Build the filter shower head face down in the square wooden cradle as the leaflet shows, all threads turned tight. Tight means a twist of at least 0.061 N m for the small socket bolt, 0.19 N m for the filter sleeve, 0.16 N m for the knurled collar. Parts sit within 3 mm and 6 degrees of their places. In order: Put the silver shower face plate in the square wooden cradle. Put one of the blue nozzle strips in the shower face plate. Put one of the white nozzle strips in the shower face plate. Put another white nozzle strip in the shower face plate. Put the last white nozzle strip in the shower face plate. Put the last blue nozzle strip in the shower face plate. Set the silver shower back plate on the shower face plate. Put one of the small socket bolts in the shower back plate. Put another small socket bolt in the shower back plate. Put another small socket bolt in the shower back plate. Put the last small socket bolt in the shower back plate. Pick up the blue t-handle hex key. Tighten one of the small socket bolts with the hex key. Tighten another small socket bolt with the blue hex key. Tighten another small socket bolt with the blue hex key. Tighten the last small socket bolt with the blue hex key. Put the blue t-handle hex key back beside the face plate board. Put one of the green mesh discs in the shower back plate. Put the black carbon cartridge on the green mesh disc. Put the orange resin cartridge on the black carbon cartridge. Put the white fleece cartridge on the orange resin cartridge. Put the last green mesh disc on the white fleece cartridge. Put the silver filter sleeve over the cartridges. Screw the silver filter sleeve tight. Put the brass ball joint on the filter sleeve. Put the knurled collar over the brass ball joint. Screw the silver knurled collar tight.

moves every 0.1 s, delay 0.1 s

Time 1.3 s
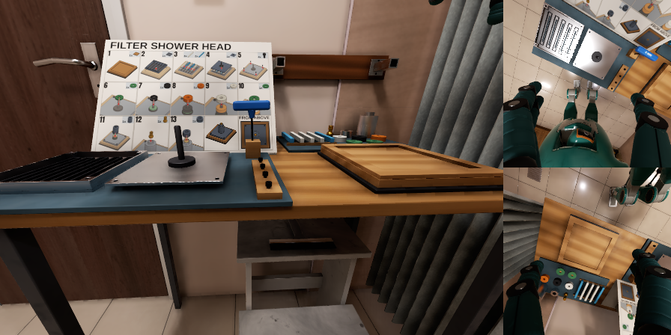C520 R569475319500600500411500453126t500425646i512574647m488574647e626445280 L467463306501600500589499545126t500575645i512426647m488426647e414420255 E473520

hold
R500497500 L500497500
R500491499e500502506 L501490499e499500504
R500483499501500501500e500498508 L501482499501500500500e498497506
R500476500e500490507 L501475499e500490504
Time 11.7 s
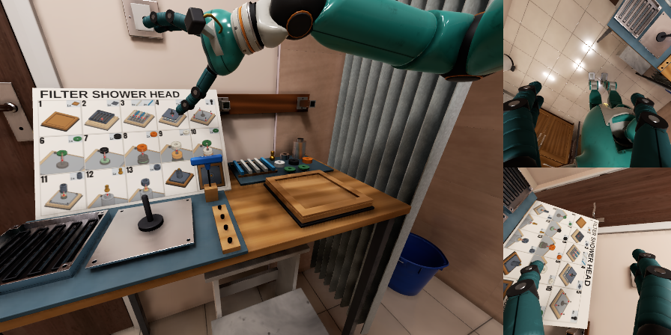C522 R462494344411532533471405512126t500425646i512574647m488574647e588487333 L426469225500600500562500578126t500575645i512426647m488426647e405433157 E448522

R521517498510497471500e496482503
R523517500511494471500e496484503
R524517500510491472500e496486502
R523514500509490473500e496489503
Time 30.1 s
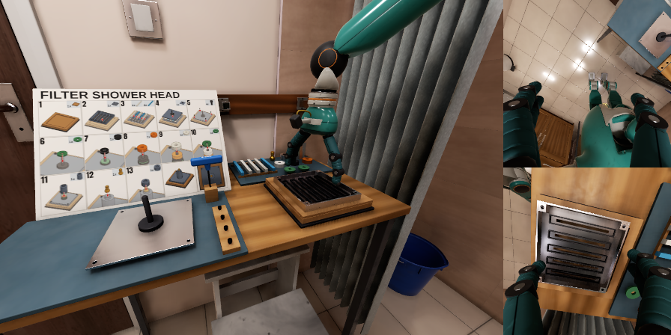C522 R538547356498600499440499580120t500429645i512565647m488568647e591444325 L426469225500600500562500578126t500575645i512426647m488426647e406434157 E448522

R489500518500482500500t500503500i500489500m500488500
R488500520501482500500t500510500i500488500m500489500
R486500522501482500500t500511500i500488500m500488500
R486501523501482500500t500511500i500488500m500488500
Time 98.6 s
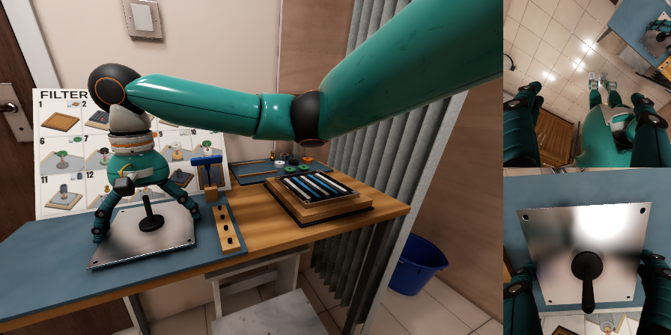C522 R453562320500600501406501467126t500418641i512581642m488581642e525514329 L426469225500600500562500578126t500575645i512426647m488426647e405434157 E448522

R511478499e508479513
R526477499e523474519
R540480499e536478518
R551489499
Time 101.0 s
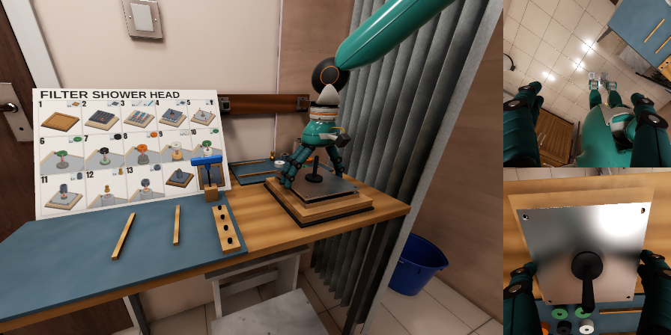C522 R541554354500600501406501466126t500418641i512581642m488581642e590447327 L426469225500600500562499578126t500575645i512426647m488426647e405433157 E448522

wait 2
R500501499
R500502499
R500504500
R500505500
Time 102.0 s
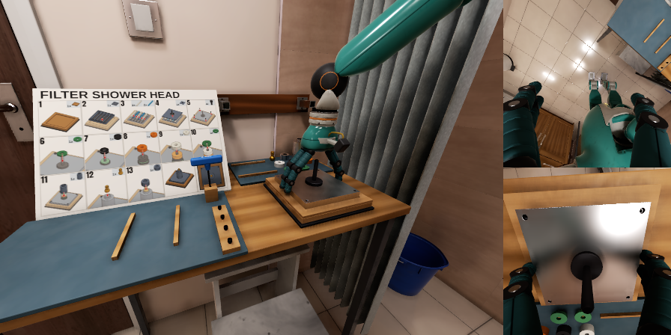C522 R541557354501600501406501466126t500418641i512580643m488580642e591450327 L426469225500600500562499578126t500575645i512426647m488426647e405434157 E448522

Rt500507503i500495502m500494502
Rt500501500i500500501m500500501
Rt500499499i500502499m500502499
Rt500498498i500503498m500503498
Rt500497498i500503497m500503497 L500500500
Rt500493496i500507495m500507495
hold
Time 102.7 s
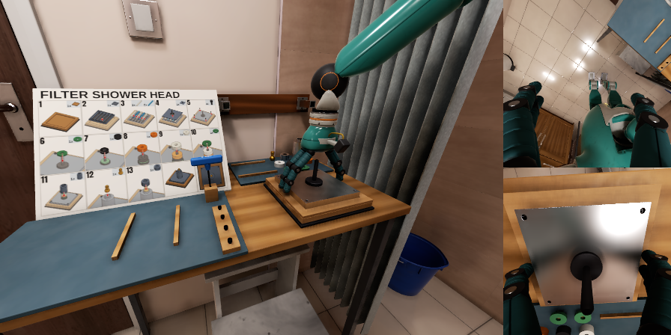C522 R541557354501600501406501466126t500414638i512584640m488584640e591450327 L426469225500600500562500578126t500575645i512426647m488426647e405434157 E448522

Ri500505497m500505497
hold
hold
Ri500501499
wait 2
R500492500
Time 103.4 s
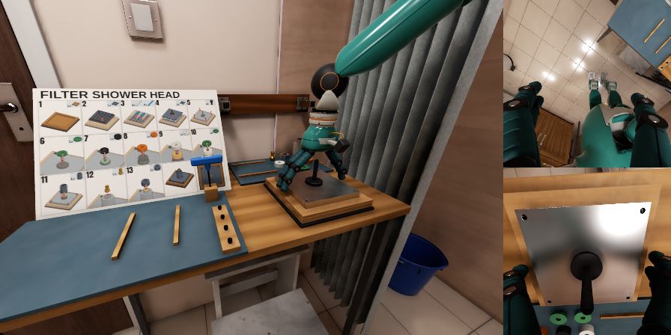C522 R541557354501600501406501466126t500408635i512590636m488590636e591450327 L426469225500600500562500578126t500575645i512426647m488426647e405434157 E448522

R500485500
R497482499
R495485498
R496491498
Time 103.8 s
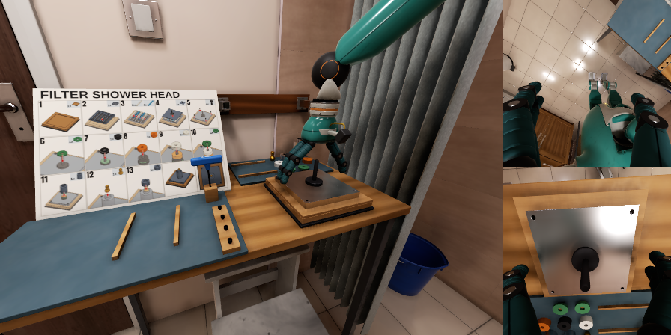C522 R540551354501600501406501466126t500408635i512590636m488590636e589444326 L426469225500600500562499578126t500575645i512426647m488426647e406434157 E448522

hold
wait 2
Rt500501500i500499500
Rt500505503i500495503m500496503
Rt500510507i500490507m500490507
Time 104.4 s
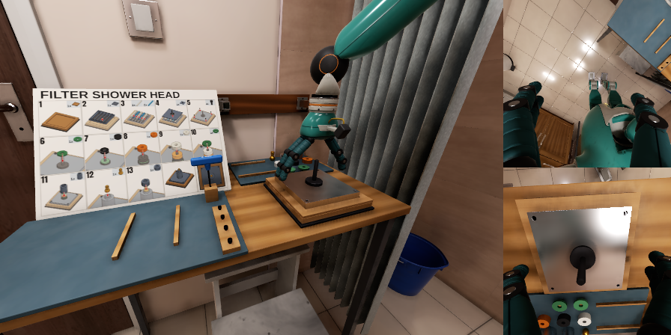C522 R539549354501600501406501466126t500409635i512590636m488590637e588443325 L426469225500600500562500578126t500575645i512426647m488426647e405434157 E448522

Rt500514509i500486509m500486509
Rt500512508i500488508m500488508
Rm500492504
Rt500503502m500496502
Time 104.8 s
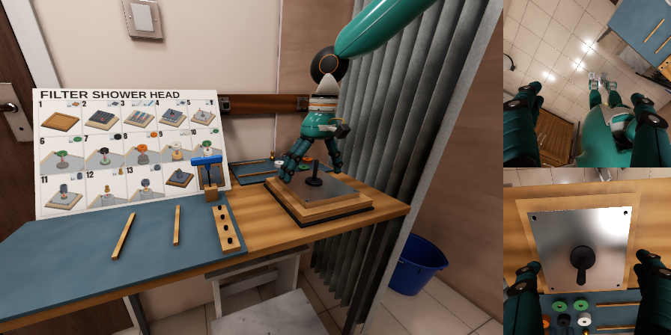C522 R539549354500600501406501466126t500423645i512577645m488577646e588443325 L426469225500600500562500578126t500575645i512426647m488426647e405434157 E448522

hold
hold
R500490500
R500480500
R498468500
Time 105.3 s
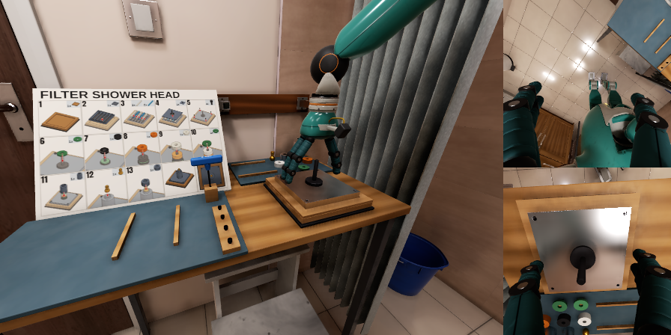C522 R539548354500600501406501466126t500425646i512574647m488574647e587441324 L426469225500600500562500578126t500575645i512426647m488426647e405434157 E448522

R495462498t500504500i500496500m500496500
R484462494t500512500i500488500m500488500
R474469491i500488500m500488500
R476484492t500509499i500489499m500489499
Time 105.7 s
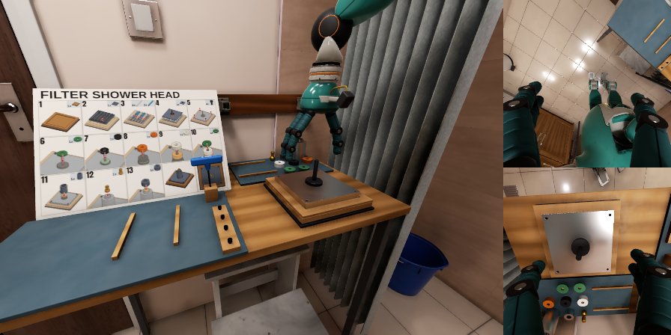C522 R536533353500600501406501466121t500430646i512569647m488568647e585430319 L426469225500600500562500578126t500575645i512426647m488426647e406434157 E448522

R484498495t500507499i500489499m500489499
R487505496t500506500i500489500m500489500
R487506496499499500500t500506500i500488500m500488500e506523513
R488506496t500507500i500487496m500487496e510531515
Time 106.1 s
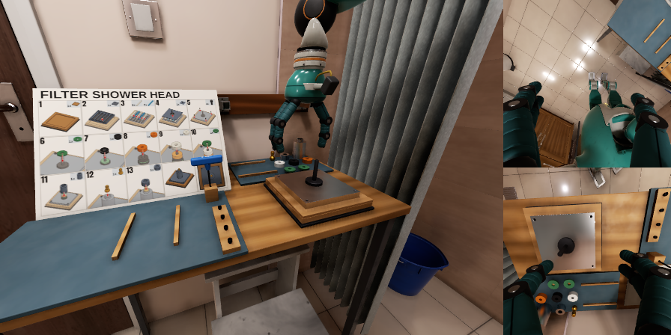C522 R527530350501600501406501466095t500441646i512554646m488553646e585433321 L426469225500600500562500578126t500575645i512426647m488426647e405434157 E448522

R488506495t500508500i500488492m500488492e515545517
R488505495t500509500i500487485m500486485e520570519
R485508496t500509498i500488488m500488488e512578520
R482511496501501500500t500509494i500489492m500489492
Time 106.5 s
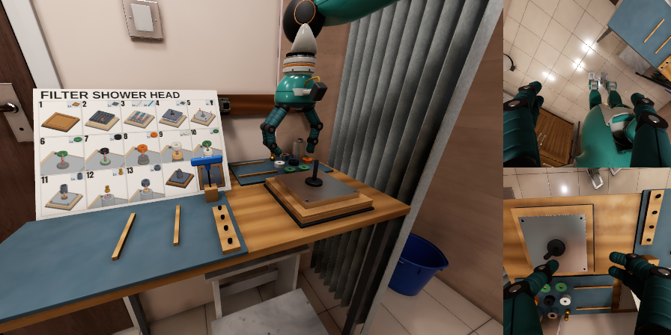C522 R522532347501600500406500465069t500450646i512537638m488536638e591454329 L426469225500600500562499578126t500575645i512426647m488426647e405434157 E448522

R476514493t500509491i500490498m500490498
R475516491t500511487i500488500m500488500
R469520490t500511489i500489500m500489500
R462525487t500509493i500495499m500495499
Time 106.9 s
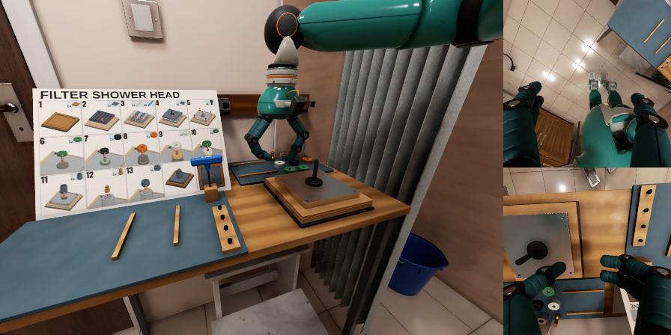C522 R513538345501600500406501466042t500463636i512523631m488523631e586476335 L426469225500600500562500578126t500575645i512426647m488426647e406434157 E448522

R457527486t500507498i500496500m500496500
R457527486t500506500m500498500
R460526486t500507500i500498500
R465523488500500501500t500507500
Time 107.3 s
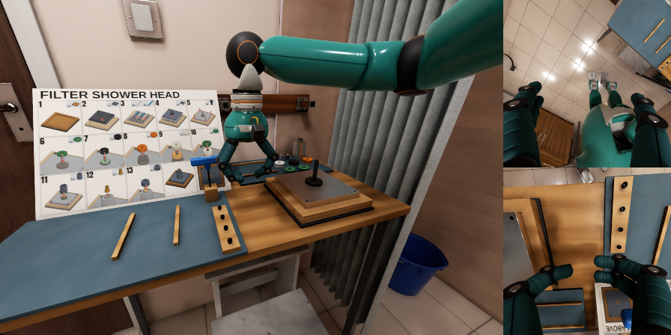C522 R496550339501600500406501467025t500474630i512516631m488516631e569495339 L426469225500600500562500578126t500575645i512426647m488426647e406434157 E448522

R473518491t500506500
R481512493t500505500
R490506496t500501499i500498499m500499499
Rt500503498i500496499m500497499
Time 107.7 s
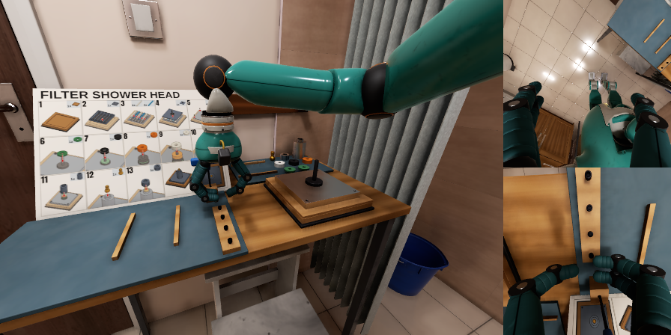C522 R484558335500600500406500467017t500481630i512516631m488515631e557503338 L426469225500600500562500578126t500575645i512426647m488426647e406434157 E448522

Rt500501500i500499500m500499500
Rt500504499i500498499m500498499
R500501500t500501501i500502501m500501501
R500505500
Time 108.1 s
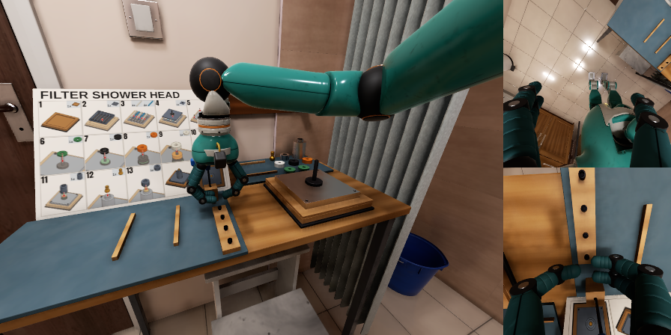C522 R483558335500600500406500467012t500484629i512513630m488514630e556504338 L426469225500600500562500578126t500575645i512426647m488426647e406434157 E448522

R501510500
R501510500i500501500m500501500
R500508500
R500506500
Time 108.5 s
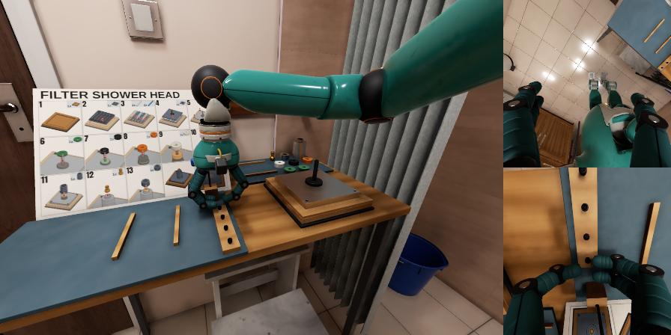C522 R483562335500600500406500467013t500484629i512515631m488514631e557505337 L426469225500600500562499578126t500575645i512426647m488426647e406434157 E448522

R500505500
R500504500
R500504500
hold
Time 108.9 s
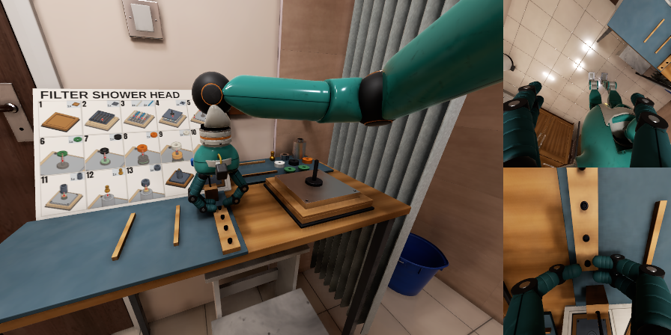C522 R483564335500600500406500467013t500484629i512515631m488515631e557506337 L426469225500600500562499578126t500575645i512426647m488426647e406434157 E448522

R500502500499500500500
Rt500503500i500497500m500497500
Rt500505500i500495500m500495500
hold
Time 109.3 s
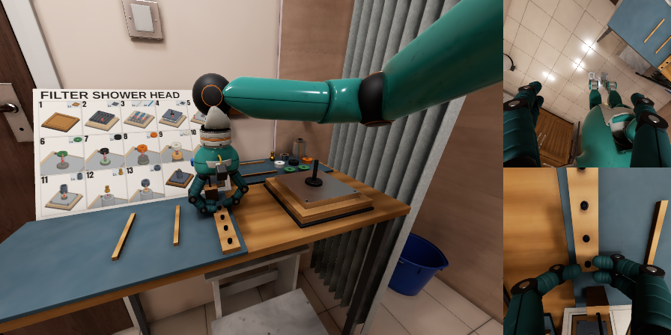C522 R483564335500600500406500467012t500484629i512515630m488514630e557506337 L426469225500600500562499578126t500575645i512426647m488426647e405434157 E448522

Rt500503501i500495500m500495500
Rt500503501i500495500m500495500
hold
Rt500499500i500500501m500501500
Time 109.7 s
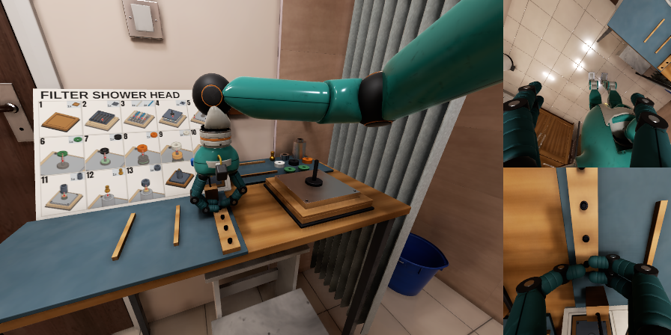C522 R483564335500600500406500467002t500490629i512509630m488508630e557506337 L426469225500600500562499578126t500575645i512426647m488426647e406434157 E448522

Rt500500499i500499499m500500499
Rt500501499i500498499m500499499
hold
hold
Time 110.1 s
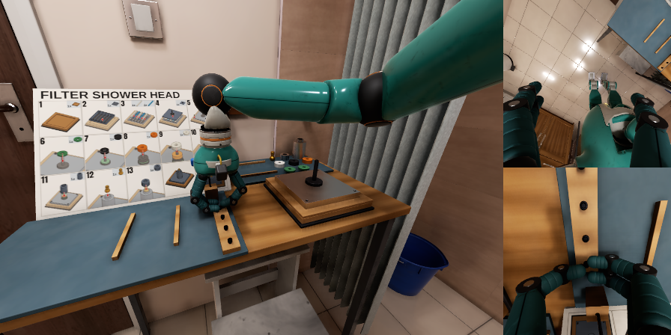C522 R483564335500600499406500467001t500490628i512508630m488507630e557506337 L426469225500600500562499578126t500575645i512426647m488426647e406434157 E448522

R501497500t500502499i500498499
R501493500m500499500
R500491501i500497499
R500491500t500501500
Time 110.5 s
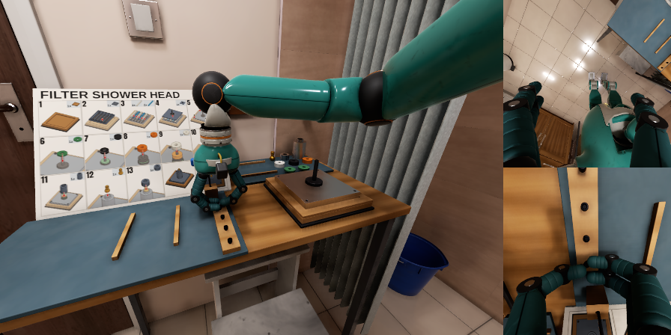C522 R483563335500600499406500467000t500491628i512508630m488506629e557506337 L426469225500600500562500578126t500575645i512426647m488426647e406434157 E448522

R500490500m500499500
R500489500t500502500
R500483500t500502499
R501475501i500497499m500499500
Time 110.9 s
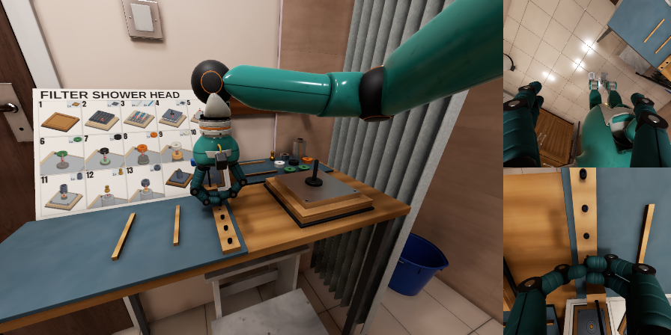C522 R483559335500600500406500466000t500491629i512508630m488505629e557504338 L426469225500600500562500578126t500575645i512426647m488426647e406434157 E448522

R503464503t500502499
R506458505500501500500
R513462510500505500500
R518471514500511499500e518471504
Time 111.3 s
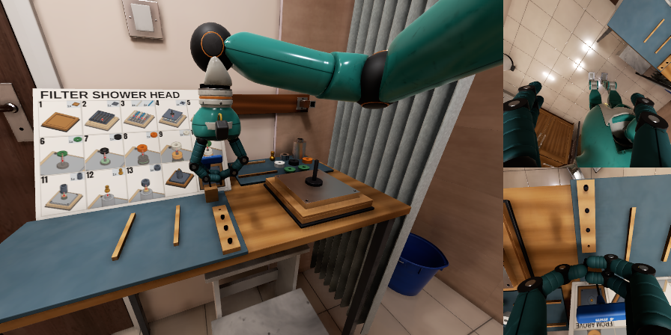C522 R484544336500600500405500467000t500491629i512507630m488504629e558497340 L426469225500600500562499578126t500575645i512426647m488426647e406434157 E448522

R521484516499518499500e521473502
R520494517499522500500
R522503518499524500500
R524506520500525500500
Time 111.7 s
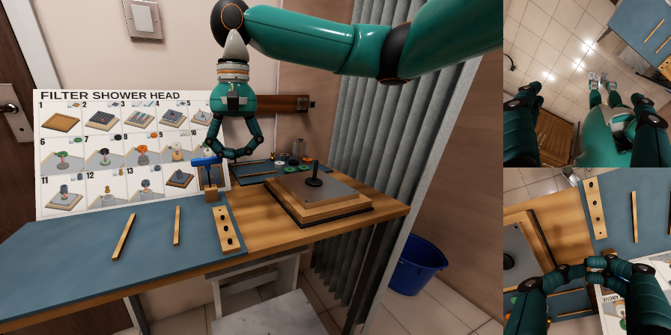C522 R492536342500600499400500491000t500491629i512507630m488504629e566488341 L426470225500600500562499578126t500575645i512426647m488426647e406434157 E448522

R527510523500525499500
R528514524500525499500
R532517527500524500500
R536519530500524500500e527493490
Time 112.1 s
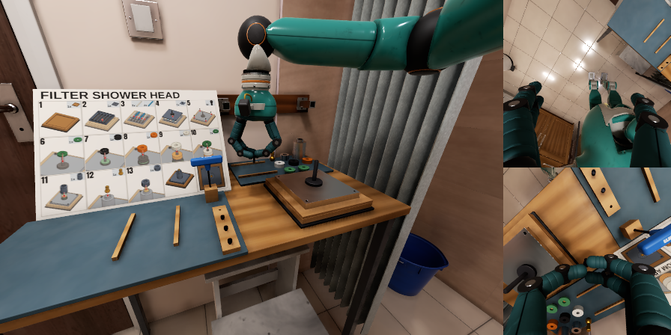C522 R504540352500600500404500528000t500491629i512507630m488504629e576484338 L426469225500600501562499578126t500575645i512426647m488426647e406434157 E448522

R533519527500524500500
R527518522500524500500
R518515515500521500500
R510512509500516500500
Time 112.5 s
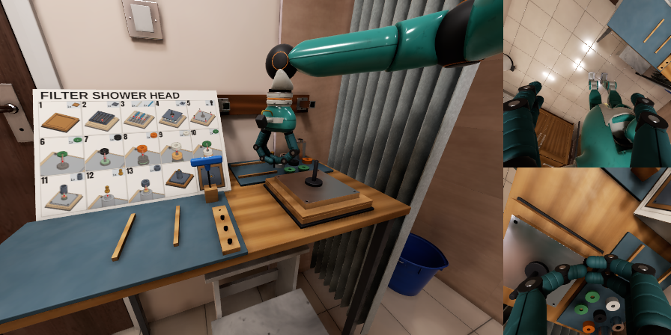C522 R517548363500600500420500560000t500491629i512507630m488504629e586481335 L426469225500600501562499578126t500575645i512426647m488426647e406434157 E448522

R504509504500509500500
R501507501
R500504500
hold
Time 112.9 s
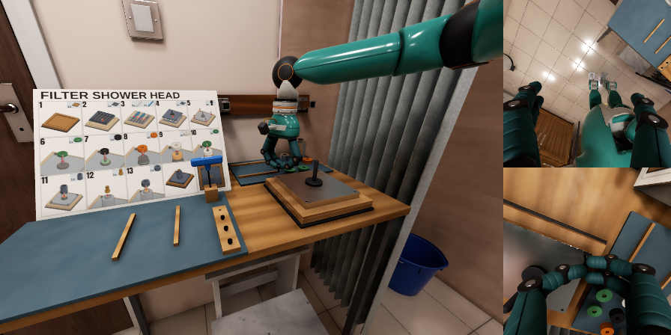C522 R520552366500600500430500571000t500491629i512507630m488504629e587483334 L426469225500600500562499578126t500575645i512426647m488426647e406434157 E448522

hold
R501502500501500501500
R502504500502500502500
R502504500502500502500
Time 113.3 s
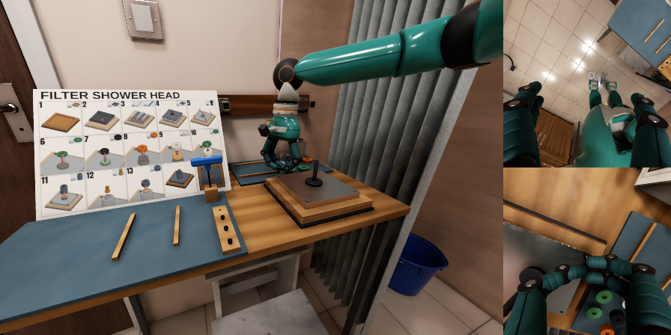C522 R521553366499600501430499571000t500491629i512507630m488504629e587483334 L426469225500600500562499578126t500575645i512426647m488426647e406434157 E448522

R500504500
R500503500
hold
hold
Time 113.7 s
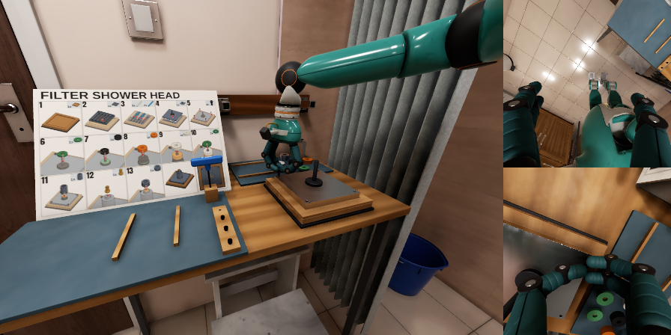C522 R521555366497600502430497571000t500491629i512507630m488504629e589482333 L426469225500600500562500578126t500575645i512426647m488426647e406434157 E448522

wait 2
R500501500
R500503500
R500503500
R500503500
R500503500
